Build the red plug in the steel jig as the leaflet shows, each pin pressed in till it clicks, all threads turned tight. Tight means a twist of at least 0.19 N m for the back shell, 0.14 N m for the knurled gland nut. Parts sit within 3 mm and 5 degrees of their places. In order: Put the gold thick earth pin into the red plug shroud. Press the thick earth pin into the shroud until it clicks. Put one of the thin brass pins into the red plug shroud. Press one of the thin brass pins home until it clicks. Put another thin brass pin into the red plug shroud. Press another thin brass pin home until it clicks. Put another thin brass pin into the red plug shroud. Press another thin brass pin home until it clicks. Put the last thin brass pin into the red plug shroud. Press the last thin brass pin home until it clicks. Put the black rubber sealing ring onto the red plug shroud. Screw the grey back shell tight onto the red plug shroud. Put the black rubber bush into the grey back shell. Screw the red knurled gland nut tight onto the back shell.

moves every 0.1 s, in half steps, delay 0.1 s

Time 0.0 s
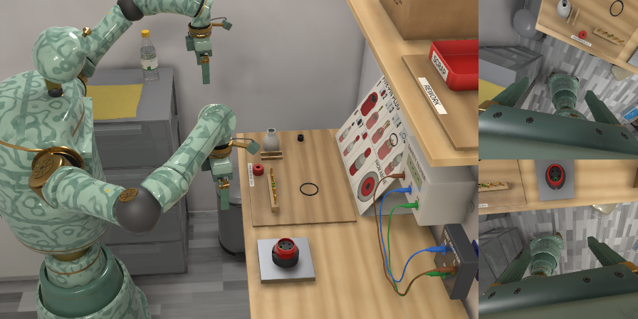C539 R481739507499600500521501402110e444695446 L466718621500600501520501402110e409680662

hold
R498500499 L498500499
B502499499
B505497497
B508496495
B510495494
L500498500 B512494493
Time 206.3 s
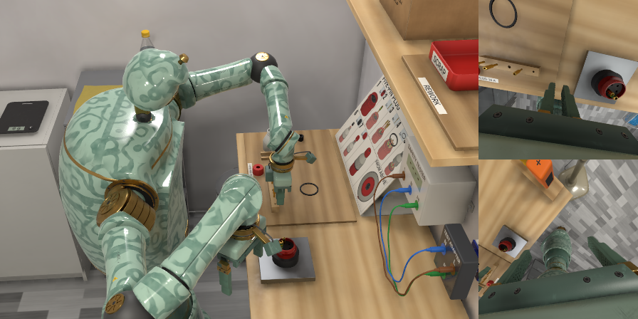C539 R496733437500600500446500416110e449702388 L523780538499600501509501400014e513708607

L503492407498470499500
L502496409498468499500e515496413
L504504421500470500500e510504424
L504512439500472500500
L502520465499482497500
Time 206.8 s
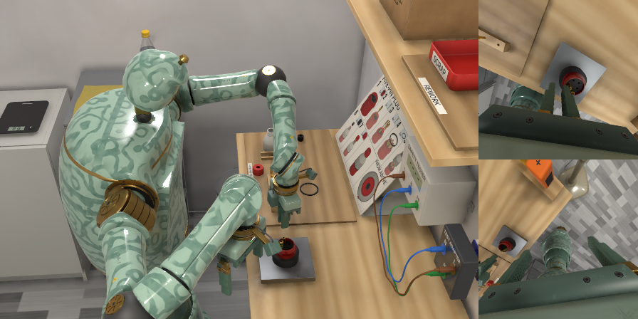C539 R496733437500600500446500416110e449702388 L524780516499600501536501407014e516707585

L498526490
L499526502
L501524503
L500522500
L498522499
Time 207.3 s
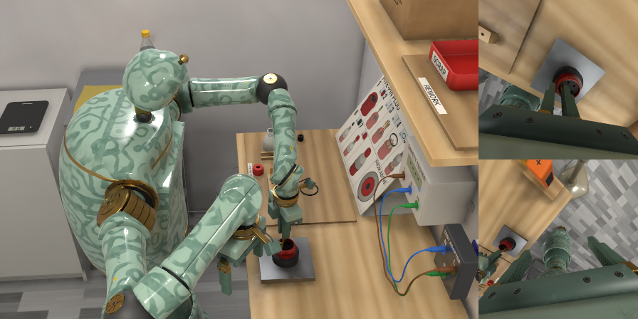C539 R495733437500600500446500416110e449702388 L525786515501600500539500408013e517710584

L499524502
L499524502501500503500
hold
hold
L499504502
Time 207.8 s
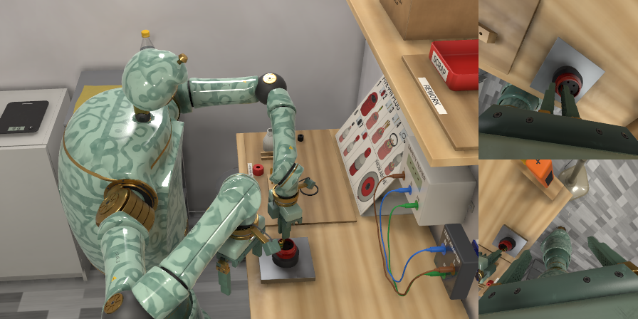C539 R495733437500600500446500416110e449702388 L525786515501600499539499408013e517711584

L498486504504502502500
L497476523502514501500
L495472549500526500500
L496480574500530500500
L497490589500530500504
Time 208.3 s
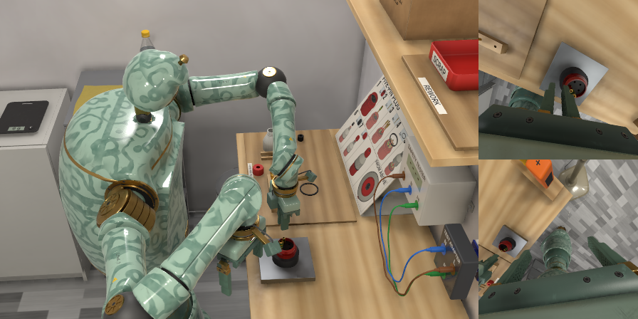C539 R495733437500600501446500416110e449702388 L524781524500600500524500403014e516708594

L496496592500530500500
L493498593502532501500
L494498596502532501500
L494500596502530501500
L495502594500530500500
